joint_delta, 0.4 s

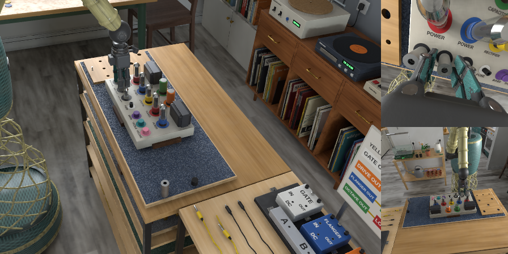R joints 153 -7 3 120 9 -32 -5, 626 -156 112, 1 0 -100, 6 -100 0, 41. Torso joints 597. Base. Camera 305 -1494 1096, 33 67 -67, 92 -38 8

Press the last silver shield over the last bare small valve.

R550519478491481438489504 B500500500
